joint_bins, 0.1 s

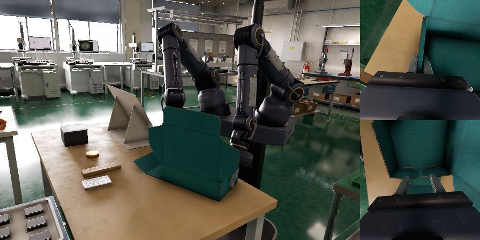R joints -4 51 8 97 -41 43 -50, 486 -118 882, 0 0 -100, 100 3 0, 55. L joints -36 64 -34 117 -3 -19 25, 489 126 834, 50 1 -87, 3 -100 1, 13. Torso joints 579. Base. Camera 1269 408 1290, -81 -52 -28, -55 84 4

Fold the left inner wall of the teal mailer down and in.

128 128 128 128 128 128 128 130 129 130 129 127 128 127 128 21 128 128 128 128
